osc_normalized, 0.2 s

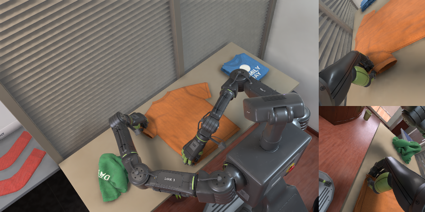R 267 145 12, -1 0 -100, 8 100 0, 7, tips 17 40 120, 21 59 123, 4 65 123, -12 64 122, -27 66 109. L 585 219 14, 1 0 -100, -18 98 -1, 4, tips 17 -44 119, 21 -61 123, 4 -65 123, -12 -65 122, -28 -67 109. Base. Camera -206 561 1290, 52 -31 -79, -63 -77 -12

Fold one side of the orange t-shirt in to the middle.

[0.001, -0.005, -0.009, 0.000, 0.000, 0.000, 0.74, -0.005, -0.030, 0.017, 0.000, 0.019, 0.015, 0.000, -0.005, 0.007, 0.000, -0.016, 0.000, 0.000, -0.007, 0.000, 0.004, -0.002, -0.006, 0.000, 0.000, 0.000, 0.77, -0.007, 0.038, 0.014, 0.000, -0.010, 0.004, 0.000, 0.000, 0.000, 0.000, 0.010, 0.000, -0.001, 0.012, 0.000, 0.000, 0.000, 0.000]
